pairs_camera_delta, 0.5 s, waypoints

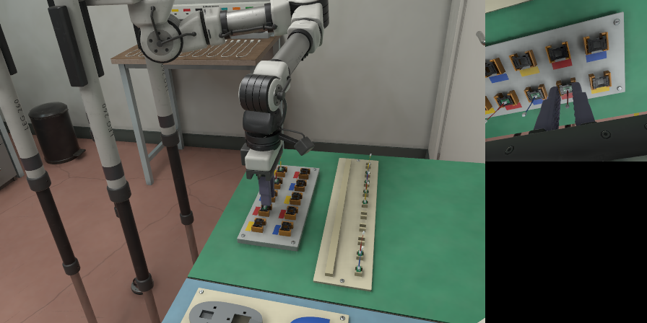R 52 70 857, 9 86 50, -29 50 -82, 18. Base. Camera 1346, -8 -86 -50

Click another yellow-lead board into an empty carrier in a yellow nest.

position x=+96 y=-40 z=-24 | base forward=+0 left=+0 turn_left=+0.0
